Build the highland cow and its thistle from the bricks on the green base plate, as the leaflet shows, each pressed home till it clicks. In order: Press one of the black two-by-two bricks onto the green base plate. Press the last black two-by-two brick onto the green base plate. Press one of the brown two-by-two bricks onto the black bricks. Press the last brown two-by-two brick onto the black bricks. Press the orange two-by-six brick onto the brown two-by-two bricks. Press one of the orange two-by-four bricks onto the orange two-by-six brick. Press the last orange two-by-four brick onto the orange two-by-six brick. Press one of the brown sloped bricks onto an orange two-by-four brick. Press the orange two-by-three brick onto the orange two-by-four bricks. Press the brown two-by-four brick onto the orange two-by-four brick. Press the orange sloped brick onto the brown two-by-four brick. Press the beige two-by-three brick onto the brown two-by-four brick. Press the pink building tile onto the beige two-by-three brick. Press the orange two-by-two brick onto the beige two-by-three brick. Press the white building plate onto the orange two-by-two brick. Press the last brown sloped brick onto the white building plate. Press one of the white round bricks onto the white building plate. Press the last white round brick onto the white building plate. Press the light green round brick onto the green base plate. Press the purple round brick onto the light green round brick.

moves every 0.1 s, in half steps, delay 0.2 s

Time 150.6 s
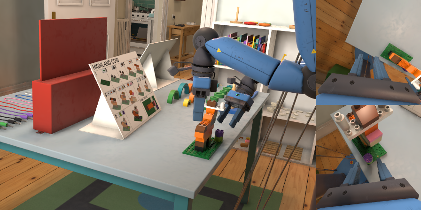C516 R571613579454580460434500576049e657540557 L535587509500600500509500600032e601544470

R569474559530500465500 L537460437499500499540
R549482545520502474500 L527472455499500499540
R531490529512500484500 L516484473
R515496514508500490500 L506492486
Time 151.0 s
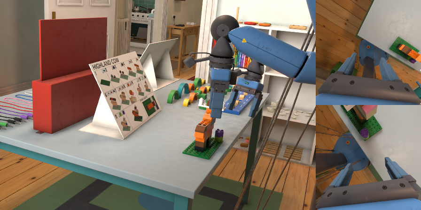C516 R587606592477595481435500576094e659537551 L544577493500600501508499600072e617538471

R504498504
hold
hold
hold
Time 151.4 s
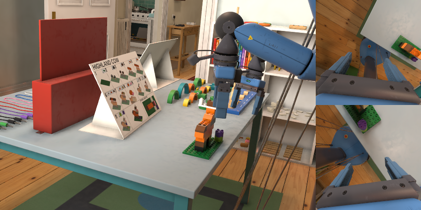C516 R590605595482597485435500576094e659537551 L545576491500600500509500600093e621537474

hold
hold
hold
hold
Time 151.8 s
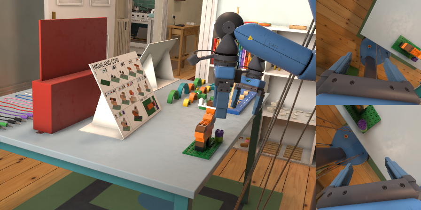C516 R590605595482597485435500576094e659537551 L545576491500600500509500600093e621537474

hold
hold
hold
hold
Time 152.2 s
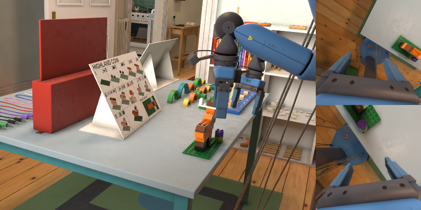C516 R590605595482597485435500576094e659537551 L545576491500600500509500600093e621537474

done
